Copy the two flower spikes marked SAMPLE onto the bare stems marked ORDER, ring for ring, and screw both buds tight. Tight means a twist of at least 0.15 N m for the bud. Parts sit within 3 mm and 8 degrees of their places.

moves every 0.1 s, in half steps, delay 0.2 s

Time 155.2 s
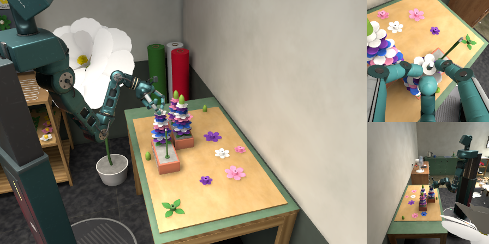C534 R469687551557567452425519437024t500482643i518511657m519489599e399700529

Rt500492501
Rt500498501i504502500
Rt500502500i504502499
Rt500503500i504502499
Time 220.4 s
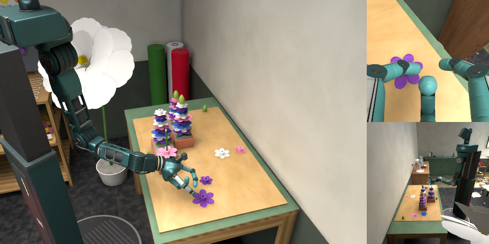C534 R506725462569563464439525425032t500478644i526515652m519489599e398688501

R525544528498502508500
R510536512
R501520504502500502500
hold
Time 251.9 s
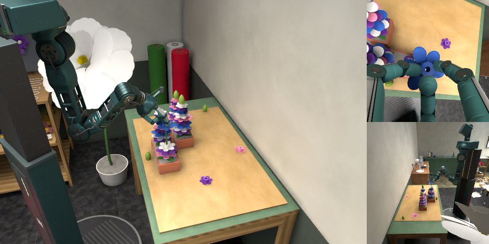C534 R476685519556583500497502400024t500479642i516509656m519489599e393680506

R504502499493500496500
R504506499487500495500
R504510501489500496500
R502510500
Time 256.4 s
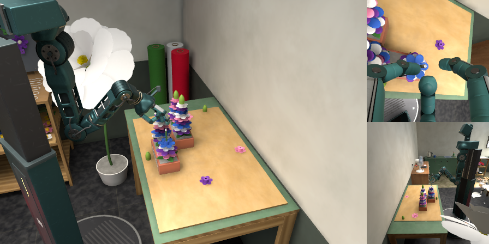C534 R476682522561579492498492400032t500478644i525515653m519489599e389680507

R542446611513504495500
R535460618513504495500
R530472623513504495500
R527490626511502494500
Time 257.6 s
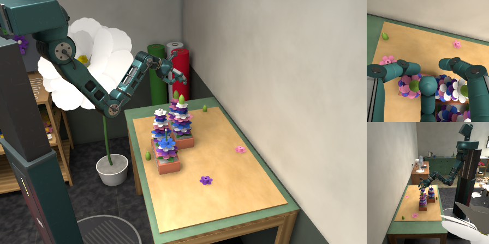C534 R495673593568573506496511401032t500478644i525515653m519489599e416670534

R512582599505498495500
R512582588505496495500
R513578574503494495500
R513562556
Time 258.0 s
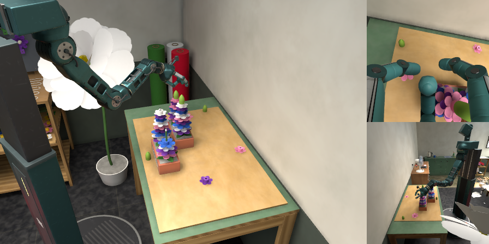C534 R497687616570571508495516401032t500478644i525515653m519489599e417666544

R509544535502496500500
R505524515
R504510503
R502502498
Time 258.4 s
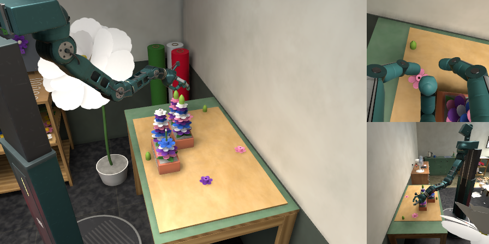C534 R500700629571569511499517401032t500478644i525515653m519489599e420660552

hold
hold
hold
R500504500
R500512500e500512500
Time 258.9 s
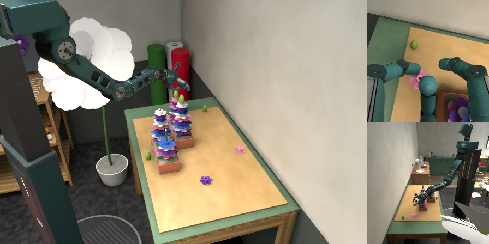C534 R500701629571569512499518402032t500478644i525515653m519489599e420659552

R500526500e498528500
R500540500e498542498
R500550500e500546500
R500556500e500546500
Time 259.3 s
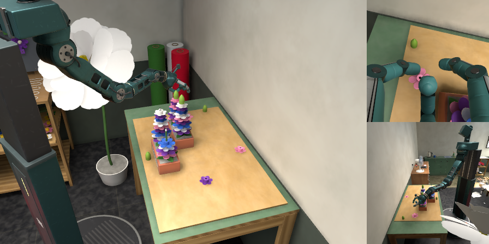C534 R500705629571569512499518402032t500478644i525515653m519489599e420662552

R500552500e500544500
R500546500e500544500
R500542500e500544500
R500544500e500544500
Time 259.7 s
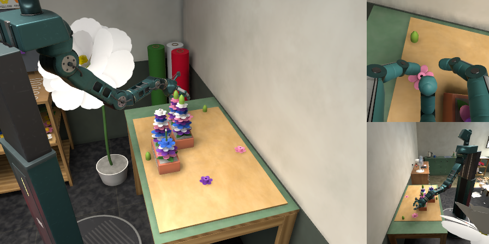C534 R500716629571569512499518402032t500478644i525515653m519489599e420671552

R500544500e500544500
R500544500e500544500
R500542500e500544500
R500544500e500544500
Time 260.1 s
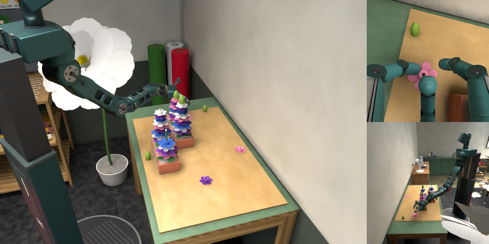C534 R500725629571569512499518402032t500478644i525515653m519489599e420680552

R500542500e500544500
R500534500e498546498
R500522500e498538498
hold
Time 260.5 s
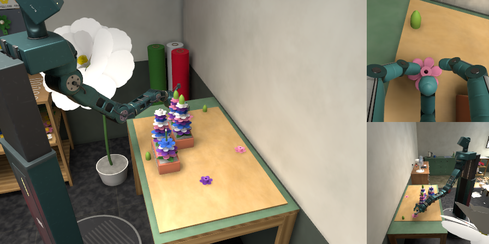C534 R500733629571569512499518402032t500478644i525515653m519489599e420689552

hold
hold
hold
R503518496
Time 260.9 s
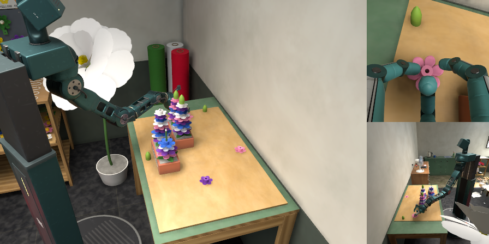C534 R500736629571569512499518402032t500478644i525515653m519489599e420694552

R505536495
R505544497500500498500
R502538500
R498524500
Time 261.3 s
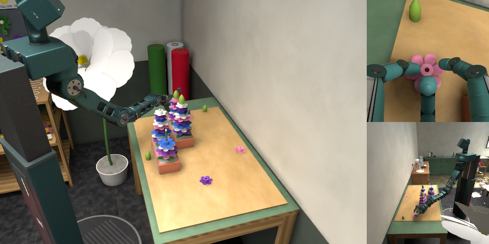C534 R500740629571569512499517402032t500478644i525515653m519489599e421694552

R498508500
hold
hold
Rt500502500i495497500
Ri496498501
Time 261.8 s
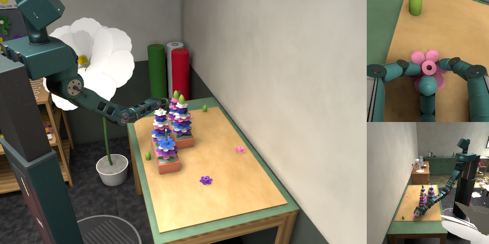C534 R500744629572569512499518402032t500478644i525515653m519489599e421693552

Ri496498501
Ri496498501
Ri496498501
Ri496498501
Ri496498501
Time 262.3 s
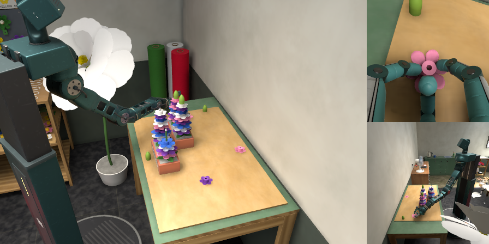C534 R500744629572569512499518402027t500480644i521512654m519489599e421693552

Rt500502499i496498501
Rt500502498i496498500
Ri494497499
hold
Rt500502498
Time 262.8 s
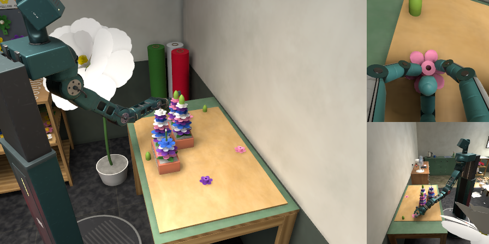C534 R501744629572569512499518402025t500480644i519511657m519489599e421693552

hold
R500496500t500502498e502492500
R500484500e502480500
R500470500e502468500
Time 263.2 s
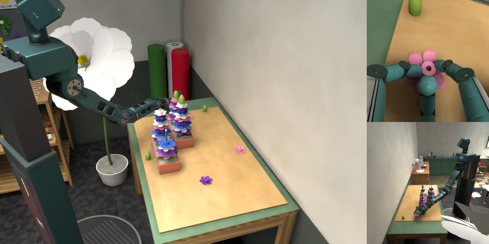C534 R501744629572569512499518402024t500481642i518510657m519489599e421693552

R500458500e500460500
R500448500e500458500
R500444500e498458498
R500450500e500458500
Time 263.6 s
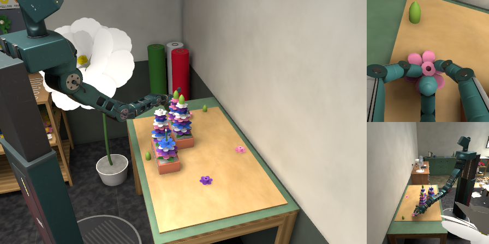C534 R501737629572569512499518402024t500481641i518510657m519489599e421688552

R500456500e500456500
R500458500e500456500
R500456500e500456500
R500454500e500456500
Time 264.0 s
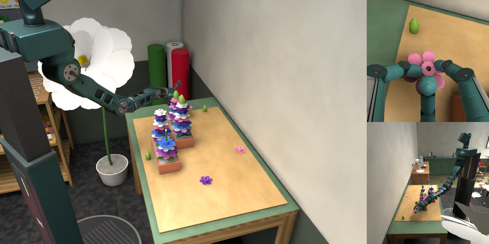C534 R500728629572569512499518402024t500481641i518510657m519489599e421679552

R500456500e500456500
R500456500e500456500
R500458500e500456500
R500456500e500456500
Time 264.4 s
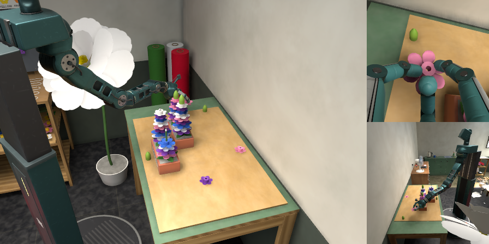C534 R500718629572569512499518402024t500481641i518510657m519489599e421670552

R500458500e500456500
R500456500e500456500
R500458500e500456500
R500460500e502456500
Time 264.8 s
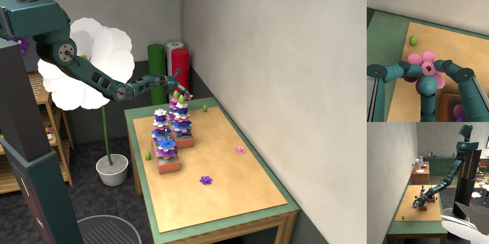C534 R501709629572569512499518402024t500481641i518510657m519489599e421660552

R500470500e502454502
R500480500e502466502
hold
hold
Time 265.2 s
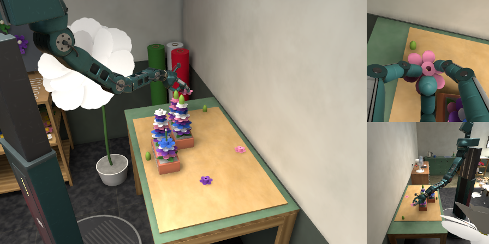C534 R501702629572569512499518402024t500481641i518510657m519489599e421651552

hold
hold
R503480484
R507460467500502502500
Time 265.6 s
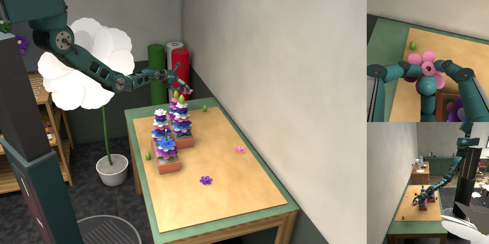C534 R501701629572569512499518402024t500481641i518510657m519489599e421649553

R510436443
R509420426500500502500
R504412411500494502500
R500410402500490500500
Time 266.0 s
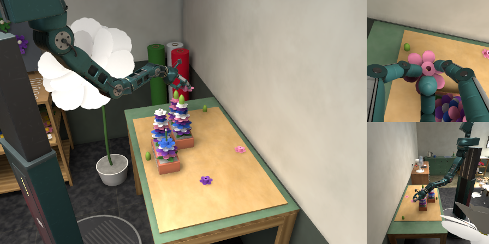C534 R502694623571569511498518402024t500481641i518510657m519489599e419654547

R491418394500488500500
R484428388502488498500
R478440381500490498500
R473454376500494498500
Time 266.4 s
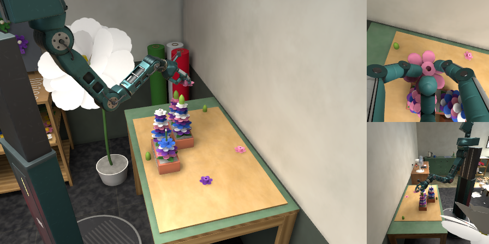C534 R501676603570570516505518402024t500481641i518510657m519489599e416661534

R467468373498498498500
R465480372
R463492372
R463502372
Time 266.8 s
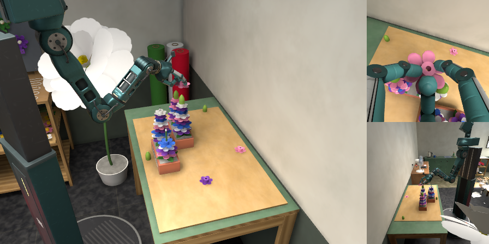C534 R495666578570568521511519402024t500481641i518510657m519489599e410667520

R465514372498502500500
R465526374496504499500
R464540376496508499500
R463552382498512500500
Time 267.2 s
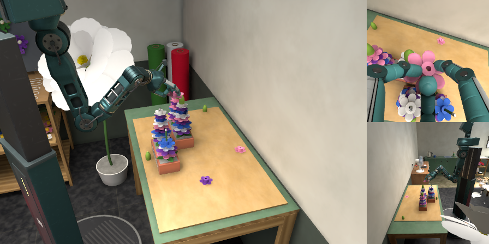C534 R488665552571568521511518402024t500481641i518510657m519489599e399670509

R464562397502514498500
R469566414502514498500
R477562442502510498500
R488550471500506498500
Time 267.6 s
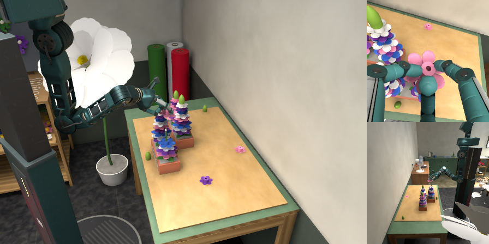C534 R480675528572567516505518402024t500481641i518510657m519489599e381671507

R496530489500504500500
hold
hold
hold
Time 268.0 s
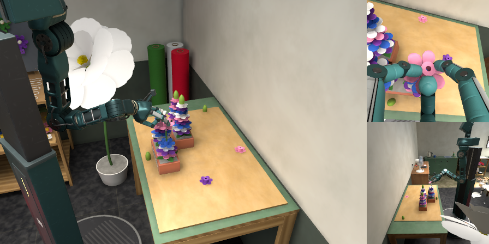C534 R477685520574566513501519402024t500481641i518510657m519489599e373670510

R500504500493500496500
R500510498489500494500
R500514498493500494500
R500516500
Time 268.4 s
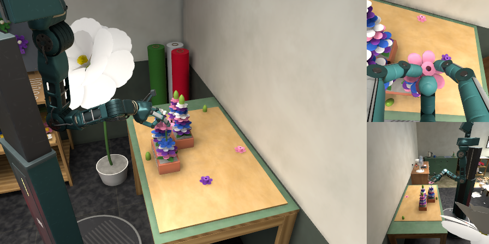C534 R477685519574566512500518402024t500481641i518510657m519489599e372670510

R500516500
R500516500
R500510500
R500504500
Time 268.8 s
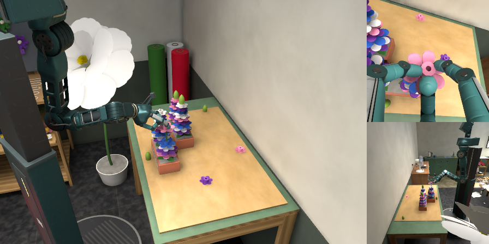C534 R477688519576564510501514401024t500481641i518510657m519489599e370669510

hold
hold
R500504498
R500508498
R500520498498500500500
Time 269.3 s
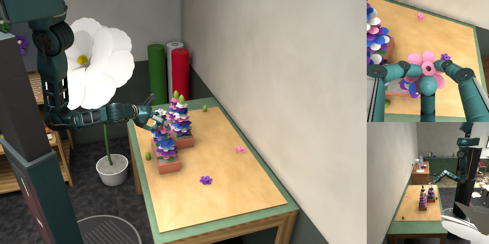C534 R477690519576564510501514401024t500481641i518510657m519489599e370669511

R500534498496500497500t500500503
R500552500496500497500t500501503
R500560500496500497500t500503503
R500552500496500497500t500505500
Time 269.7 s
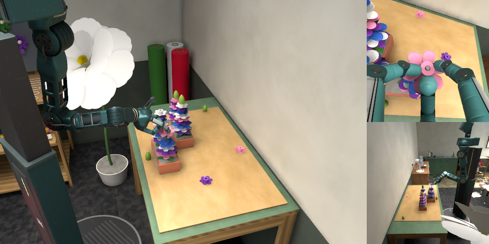C534 R477695519577563509501513401024t500479643i517510657m519489599e369669511

R500538500t500506498
R502522500498500500500t500503498
hold
hold
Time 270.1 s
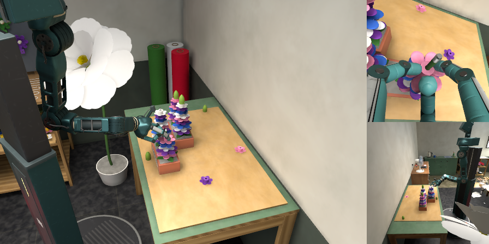C534 R477704519578562508501511401024t500480646i517510657m519489599e368669511

hold
Rt500494501i504502500
Rt500494500
Rt500494500
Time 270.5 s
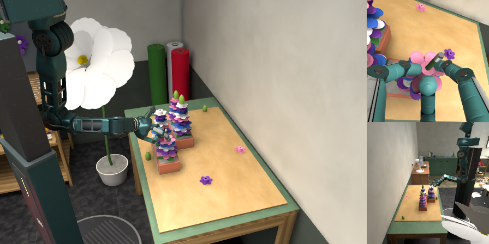C534 R477705519578562508501511401024t500480645i517510657m519489599e368669511

Rt500499499i504502499
Rt500502500i504502500
Rt500504500i504502499
Ri504502499
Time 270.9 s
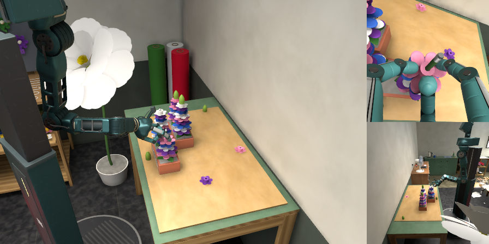C534 R477705519578563508501511401031t500474645i521512656m519489599e368669511

Ri504502499
Ri504502499
Ri502501499
Ri500500499
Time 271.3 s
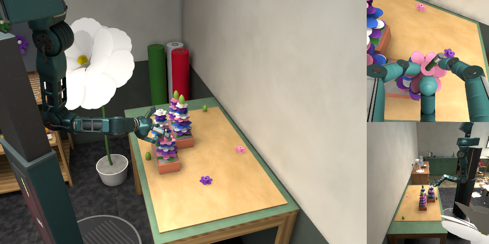C534 R477705519578563508501511401032t500478645i526515655m519489599e368669511

Ri499499498
R496496497
R489482485
R482468470500500502500t500501499
R492466439496500509500
